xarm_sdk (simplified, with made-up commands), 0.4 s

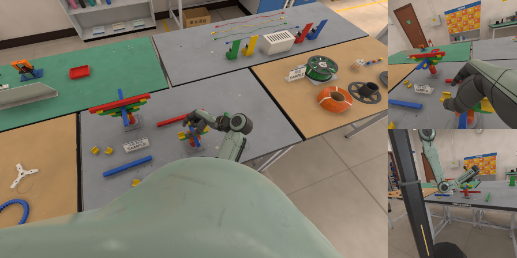R 479 111 184, -34 64 -69, 89 46 -1, 25, tips 19 25 149, 20 87 150, 8 52 89, -13 49 79. Base. Head 10 60. Camera 96 12 870, 49 9 -87, 17 -98 0
arm.set_servo_cartesian([479.0, 110.7, 184.4, -179.3, -46.5, 117.0])
arm.set_gripper_position(187)
arm.move_thumb(19.4, 25.3, 148.8)
arm.move_index(19.8, 87.2, 149.9)
arm.move_middle(8.0, 52.3, 89.5)
arm.move_ring(-13.3, 48.5, 79.5)
base.move(0.0, 0.0, 0.0)
head.move(10.0, 59.9)

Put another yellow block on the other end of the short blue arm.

arm.set_servo_cartesian([488.0, 94.0, 192.7, -179.2, -46.6, 117.0])
arm.move_thumb(19.4, 25.4, 148.8)
arm.move_index(19.5, 87.5, 149.6)
arm.move_middle(7.8, 52.9, 88.9)
arm.move_ring(-13.3, 48.5, 79.6)
base.move(0.1, 0.0, 0.0)
